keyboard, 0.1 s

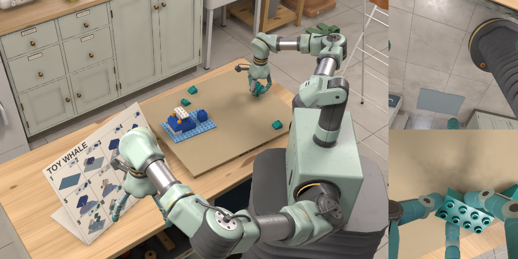R 279 1315 1646, 0 100 0, 50 0 87, 30, tips 0 -21 146, 21 11 146, -22 11 146. L -126 1054 813, 0 100 0, 10 0 99, 142, tips 0 82 147, 71 -41 147, -71 -41 147. Base. Camera 2253, 1 68 73, 100 -1 0

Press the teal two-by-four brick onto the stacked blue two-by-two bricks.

R> a19 r4 s15 q5 x15
